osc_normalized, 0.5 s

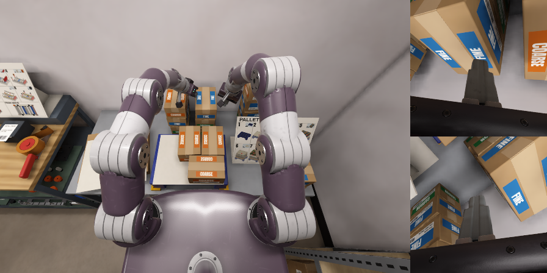R 603 -101 316, 29 11 -95, 38 90 22, 0. L 668 54 311, 45 -37 -82, 50 86 -11, 0. Base. Head 0 58. Camera 13 0 944, 53 0 -85, 0 -100 0

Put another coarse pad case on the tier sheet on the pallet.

[0.296, 0.013, 0.015, -0.083, -0.015, -0.118, 1.00, 0.338, -0.046, 0.012, -0.013, -0.165, -0.058, 1.00, 0.000, 0.000, 0.000, 0.000, 0.000]
